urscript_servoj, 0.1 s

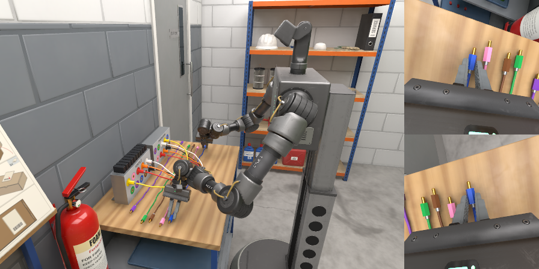R joints 25 26 -43 90 34 -108 90, 522 -366 22, 7 -47 -88, -100 -1 -8, 15. L joints 28 25 -53 92 37 -109 96, 522 322 22, 13 47 -87, 99 -1 14, 15. Torso joints 835. Base. Camera 211 1126 771, 20 -90 -40, -98 -22 0
servoj([0.4426, 0.4589, -0.7548, 1.5681, 0.5855, -1.8905, 1.5659]) # right
rq_move(220) # right
servoj([0.4918, 0.4444, -0.9181, 1.5983, 0.6388, -1.9036, 1.6809]) # left
rq_move(221) # left
set_torso([0.835])
set_base([0.000, 0.000, 0.0000])

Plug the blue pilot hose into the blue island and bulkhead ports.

servoj([0.4472, 0.5351, -0.8076, 1.7251, 0.5814, -1.8866, 1.6015]) # right
rq_move(255) # right
servoj([0.5294, 0.5224, -1.0110, 1.7424, 0.6221, -1.9056, 1.7587]) # left
rq_move(255) # left
